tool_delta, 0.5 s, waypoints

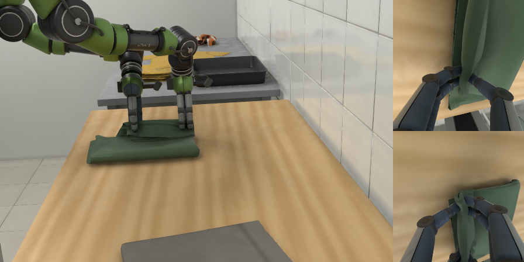R -52 457 1461, 3 96 -27, 5 -27 -96, 5, tips 0 -4 144, 12 18 147, -12 19 146. L -198 458 1462, 2 96 -27, 5 -27 -96, 4, tips 0 22 144, 12 1 145, -12 2 146. Base. Camera 500, -1 31 95, 100 5 0

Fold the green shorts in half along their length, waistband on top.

R502495500502500499495t500512494i500486495m500489497 L501495502501499500496t500487496i500509496m500510495 B500500500
